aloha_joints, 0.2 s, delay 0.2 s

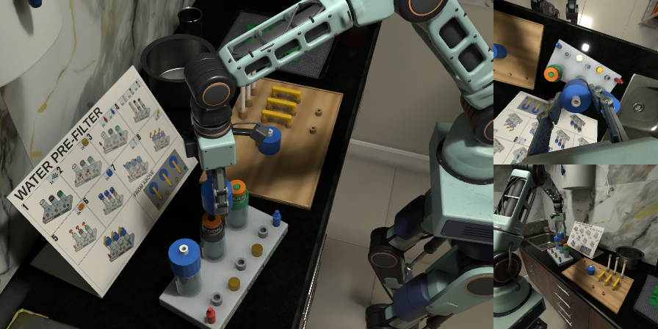R joints -12 34 18 79 -11 69 -172, 542 227 225, -1 0 -100, -40 92 0, 58. Torso joints 405. Base. Camera 370 883 1082, 11 -65 -75, -98 -17 0
[-0.208, 0.594, 0.321, 1.374, -0.191, 1.212, -3.009, 0.42, 0.405, 0.000, 0.000, 0.000]

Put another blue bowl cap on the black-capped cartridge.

[-0.195, 0.661, 0.386, 1.339, -0.251, 1.186, -3.000, 0.36, 0.405, 0.000, 0.000, 0.000]
